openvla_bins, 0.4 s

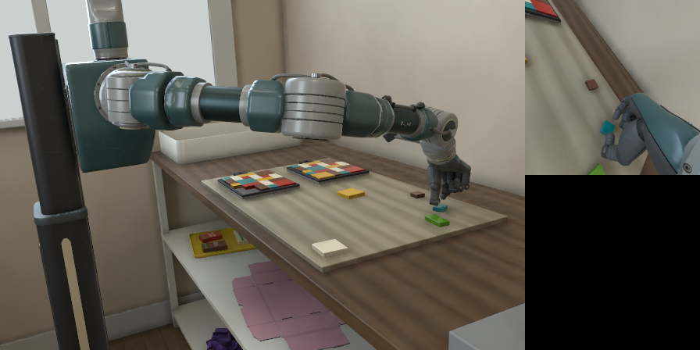R 402 64 1113, 6 96 26, 62 -24 75, 15, tips 17 26 106, 17 68 108, 6 44 74, -10 40 66, -22 39 59. Base. Camera 400, -7 -96 -25

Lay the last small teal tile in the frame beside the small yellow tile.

128 137 131 128 126 128 40 128 128 128 128 128 128 128 128 128 128 128 128 128 128 128 128 128 128
